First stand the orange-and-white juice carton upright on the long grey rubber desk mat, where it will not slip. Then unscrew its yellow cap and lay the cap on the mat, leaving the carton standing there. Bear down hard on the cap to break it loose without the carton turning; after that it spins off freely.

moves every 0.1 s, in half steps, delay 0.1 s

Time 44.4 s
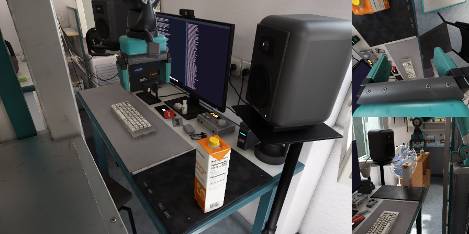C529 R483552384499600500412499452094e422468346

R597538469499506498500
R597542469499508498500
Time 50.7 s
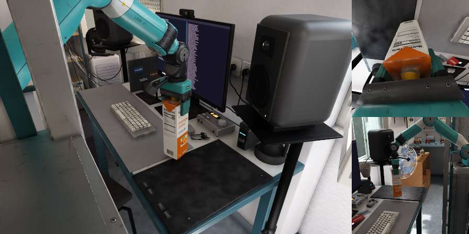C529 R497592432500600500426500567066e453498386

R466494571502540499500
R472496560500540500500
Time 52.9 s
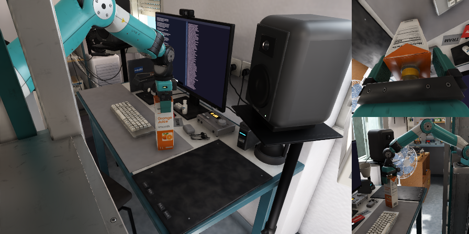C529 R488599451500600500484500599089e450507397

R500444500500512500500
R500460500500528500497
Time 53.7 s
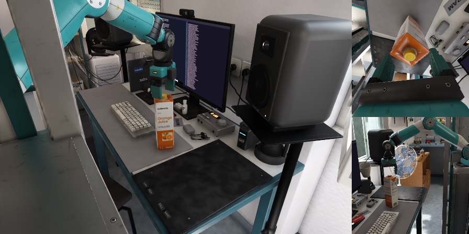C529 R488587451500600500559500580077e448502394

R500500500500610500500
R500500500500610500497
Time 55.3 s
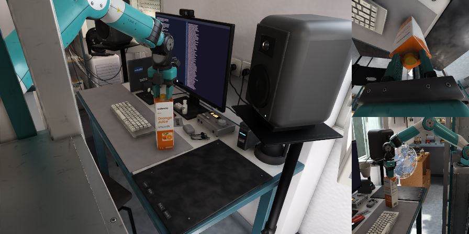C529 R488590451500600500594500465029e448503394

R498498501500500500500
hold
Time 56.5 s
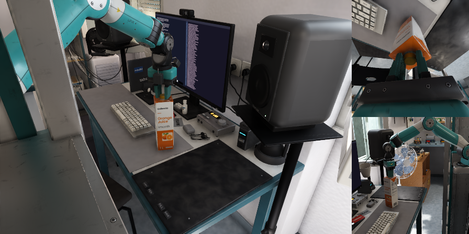C529 R488590451500600500594500465026e449503395

R497540497496488501500
R497540497496480501500
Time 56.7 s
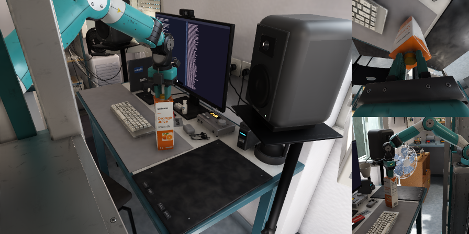C529 R488590451500600500594500467026e449503395

R497538497496470501500
R497534497496462501500
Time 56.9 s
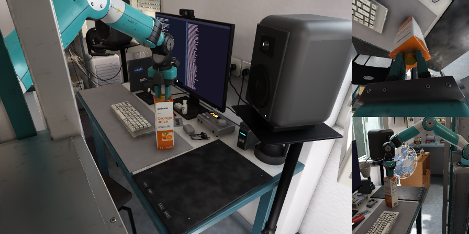C529 R488590451500600500596500471026e449503395

R497530497499460503500
R497530497499470503500
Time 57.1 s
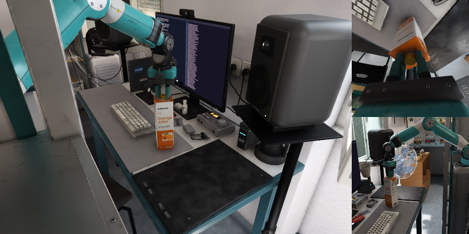C529 R488590451500600500599500485026e449503395

R497530497
hold
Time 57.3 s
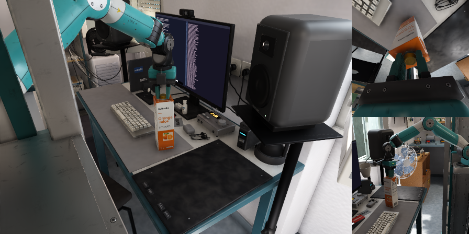C529 R488590451500600500600500493026e449503394

hold
R497526499498480501500
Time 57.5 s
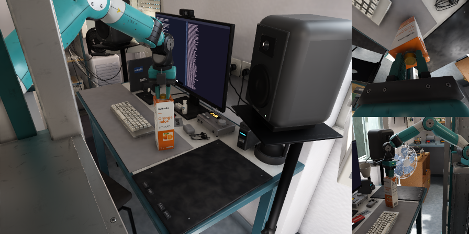C529 R488590451500600500600500493026e449503395

R497522499498464501500
R497518499498458501500
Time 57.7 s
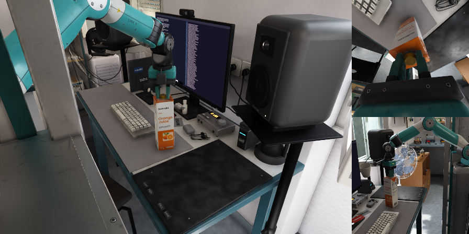C529 R488590451500600500600500497026e449503395

R497514499500452500500
R498512501500430500500
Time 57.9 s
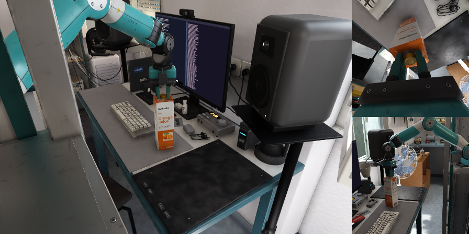C529 R488590451500600500599500511026e449503395

R498512501498408501500
R497512499498394501500
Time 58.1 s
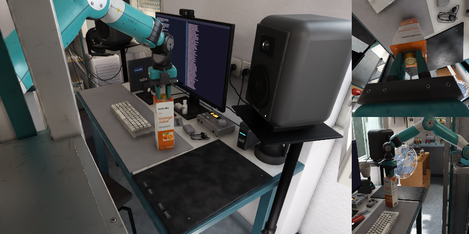C529 R488590451500600500594500533026e448503394

R499514498500392500500
R499514498501390502500
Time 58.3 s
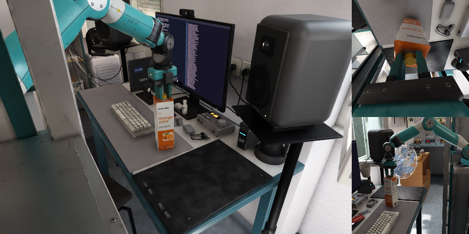C529 R488590451500600500577500564026e448503395

R497514499499390503500
R497514499500390500500
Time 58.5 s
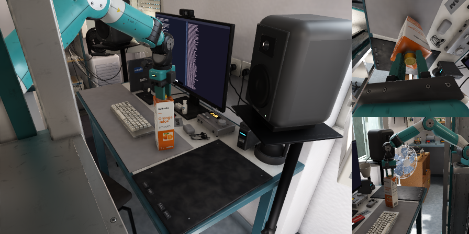C529 R488590451500600500547500588026e449503395

R497514499500390500500
R497514499499390503500
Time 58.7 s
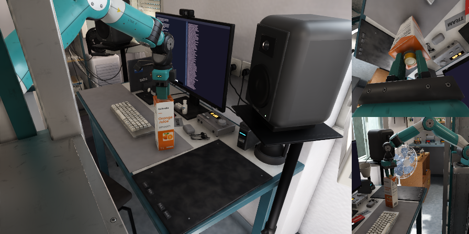C529 R488590451500600500510500599026e448503395

R497514499499392503500
R497514499500392500500
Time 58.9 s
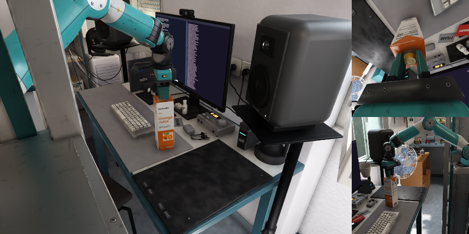C529 R488589451500600500472500596026e448503395

R497516499500392500500
R497516499499392503500
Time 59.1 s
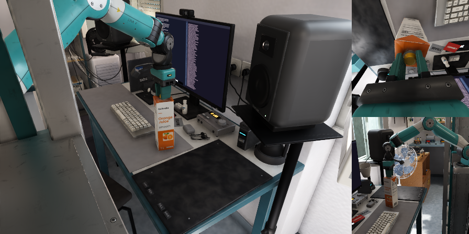C529 R488589451500600500438500579026e448503395

R497516499499390503500
R499516498499392503500
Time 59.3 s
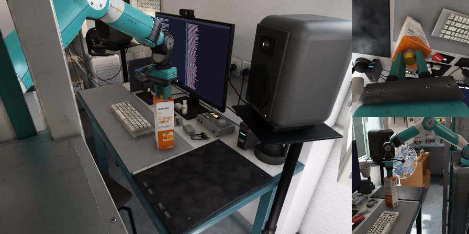C529 R488589451500600500409500542026e448503395

R499516496498390501500
R499516496500390500500
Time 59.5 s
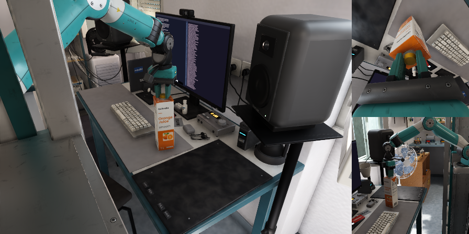C529 R488589451500600500401500515026e448503395

R499516498499392503500
R499516498499390503500
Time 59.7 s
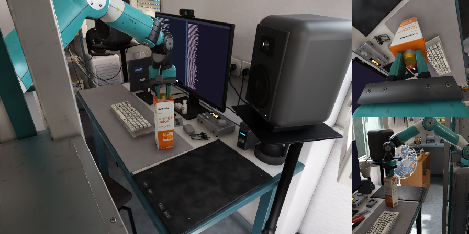C529 R488589451501600500403501477026e448503394

R499518498498390501500
R499518496498392501500
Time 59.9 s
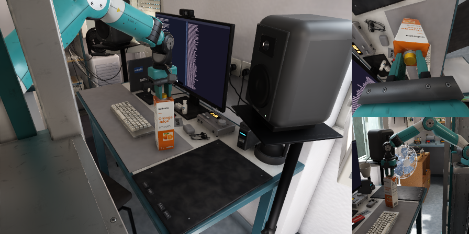C529 R488589451500600500419500441026e448503394

R499518498498392501500
R499518498498390501500
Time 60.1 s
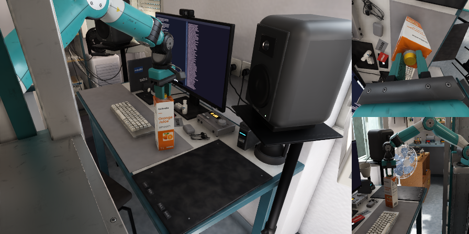C529 R488589451500600500446500416026e448503394

R499516498498396501500
R499510498498418501500
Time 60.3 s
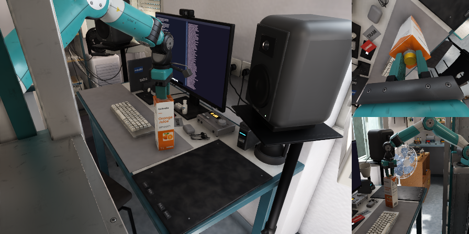C529 R488589451500600500482500402026e448503394

R500502500500444500500
R500496500500472500500
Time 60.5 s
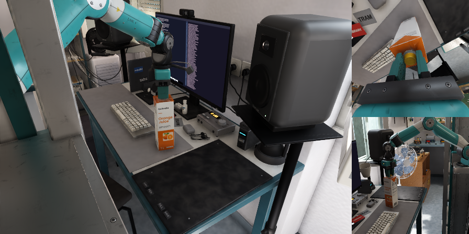C529 R488589451500600500513500401026e448503394

R500490500
R500492500500498500500
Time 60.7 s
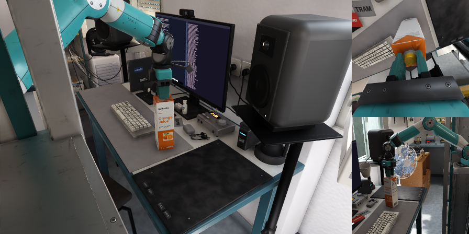C529 R488589451500600500525500403026e448502394

hold
hold
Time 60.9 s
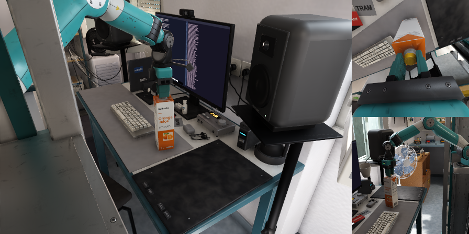C529 R488588451500600500525500403026e448502394

R499500498
R499498498
R500486500500502500500
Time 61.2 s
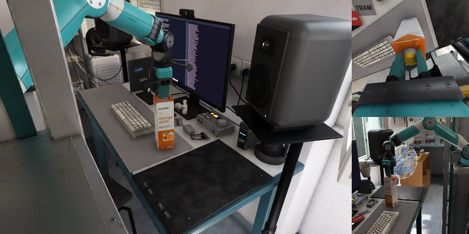C529 R488588451500600500525500403026e448502394

R497472499500506500500
R484456493500516500500
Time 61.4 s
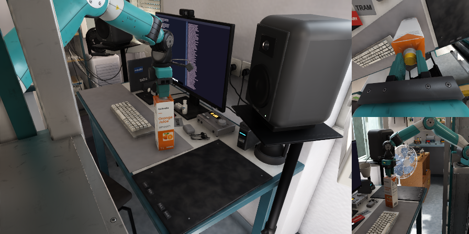C529 R488587451500600500525500403026e448502394

R467454483500526500500
R449470475500532500500
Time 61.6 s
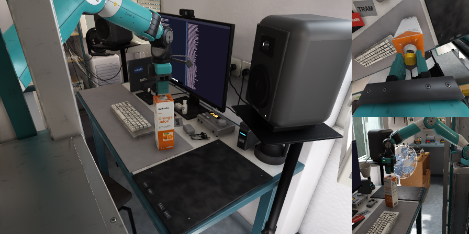C529 R487583450500600500520500402026e446499392

R436490469500536500500
R430502469498538501500
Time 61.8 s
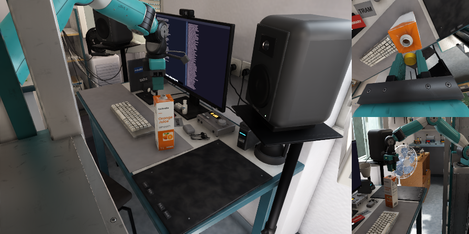C529 R482579448500600500509500400026e443494389

R431504467498540501500
R435508470500538500500
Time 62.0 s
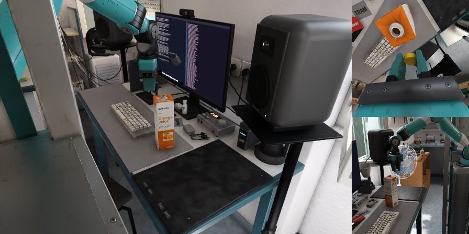C529 R474579444500600500495500400026e439490387

R439514470500538500500
R442528473501538502500
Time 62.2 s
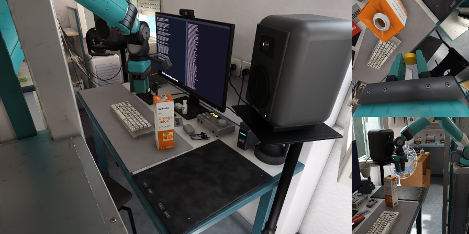C529 R468580441501600500481500402026e435487385

R452540476501538502500
R463558482500538500500
